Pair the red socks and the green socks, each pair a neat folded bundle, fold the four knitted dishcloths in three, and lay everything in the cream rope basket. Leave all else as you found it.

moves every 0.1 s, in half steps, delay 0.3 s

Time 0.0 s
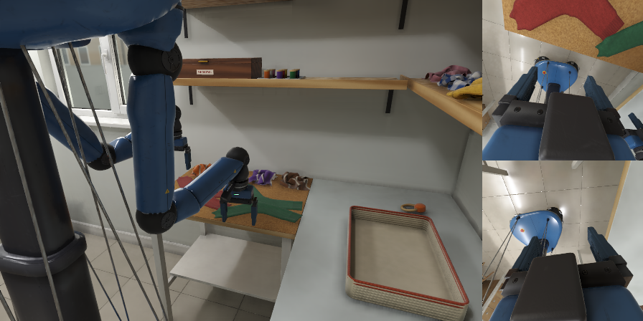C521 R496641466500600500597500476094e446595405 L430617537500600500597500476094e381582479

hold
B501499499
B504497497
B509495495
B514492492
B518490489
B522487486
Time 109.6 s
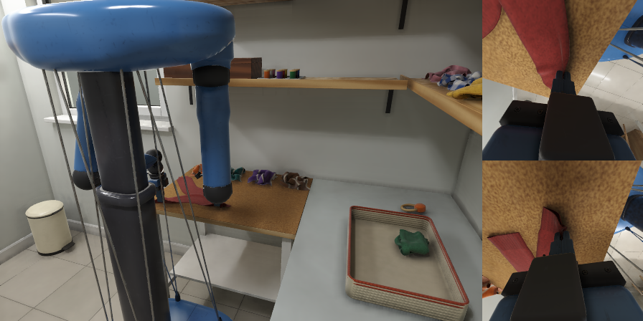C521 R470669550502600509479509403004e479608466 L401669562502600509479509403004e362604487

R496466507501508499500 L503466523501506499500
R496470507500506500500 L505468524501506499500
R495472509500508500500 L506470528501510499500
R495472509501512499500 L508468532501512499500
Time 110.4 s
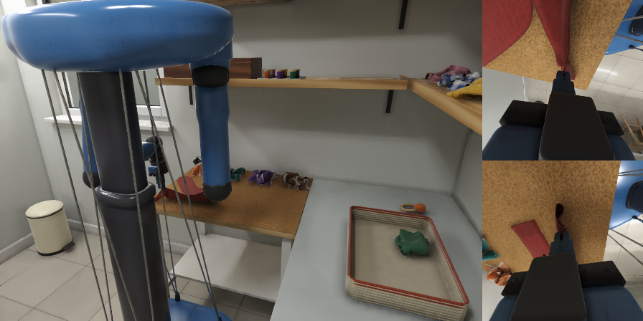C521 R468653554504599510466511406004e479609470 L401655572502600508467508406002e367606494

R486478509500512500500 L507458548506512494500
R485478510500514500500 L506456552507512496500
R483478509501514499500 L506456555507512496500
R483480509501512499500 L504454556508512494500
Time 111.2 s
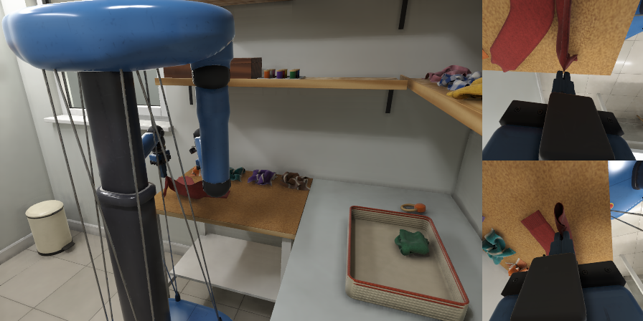C521 R461643559507599511449513415004e477609478 L400647588504600508448509415002e374609508

R475490509501512499500 L491482550503512497500
R485494507500508500500 L494496530
R494498503
hold
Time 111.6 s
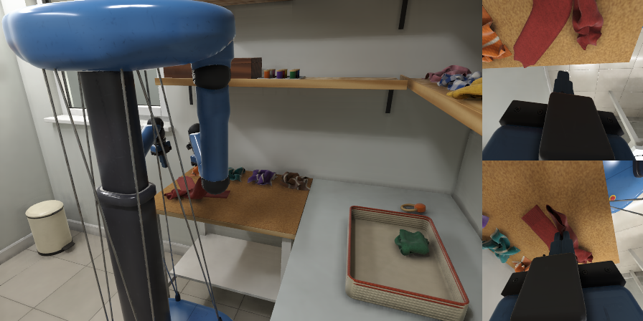C521 R456640561508599511440514421004e476608483 L400639601508599510440513421000e378608521

hold
hold
hold
hold
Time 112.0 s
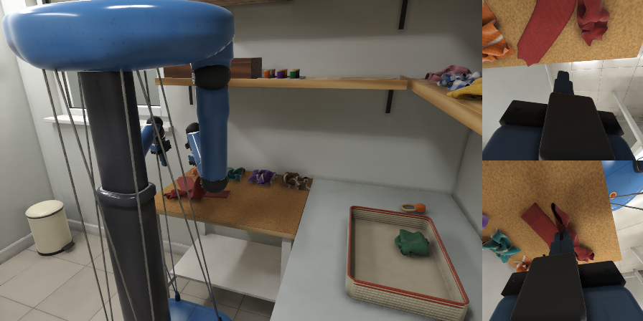C521 R454639562509599510439513422004e475608485 L399639604509599511439514422000e378608524

hold
hold
L502508486499496501510
L505516472496492502517
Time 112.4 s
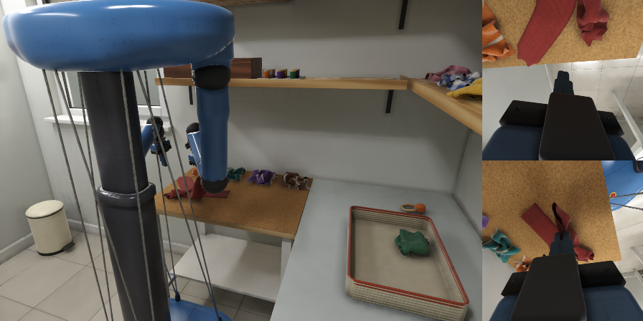C521 R454639561509599510439513422004e475608485 L399639603509599511439514422000e378608523

L506520467494490503500
L506520467496488504518
L506520467496488502500
L508520469496490502509
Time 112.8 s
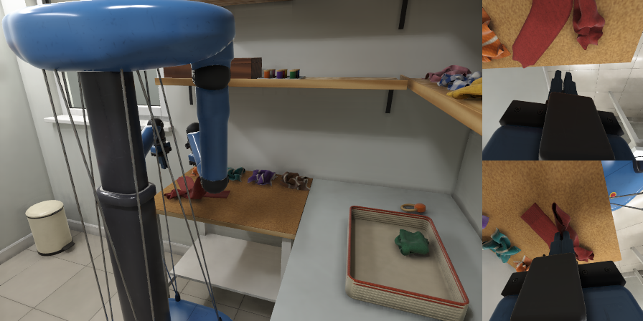C521 R454639561509599510439513422004e475609485 L400642600507599509442512419015e378609521

L506520467496490502500
L506520467496490502508
L506520467494490503500
L506520467494490503509
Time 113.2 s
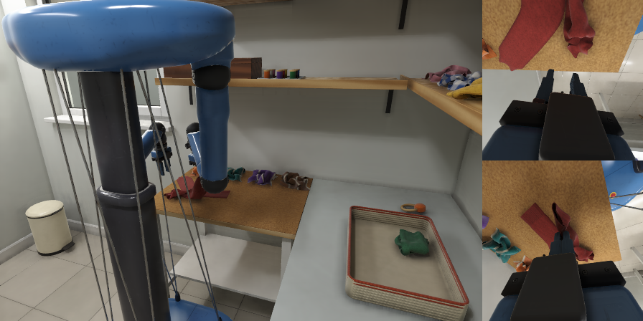C521 R454639561509599510439513422004e475608485 L401646592504600506449508415035e377609515

L506520467496490502500
L508520469497490503508
L508520469496488504500
L506518470496490502500
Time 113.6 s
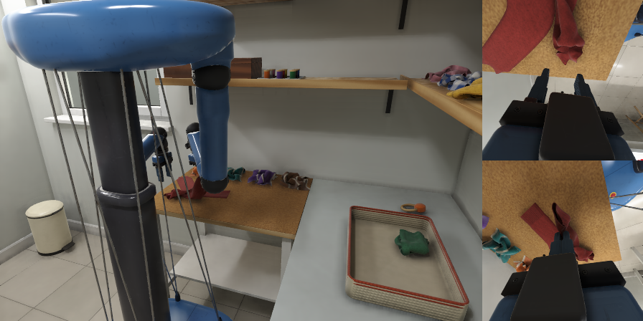C521 R454639561509599510439513422004e475608485 L403651585502600503456504410052e375609510

L502512480497494500500
hold
hold
hold
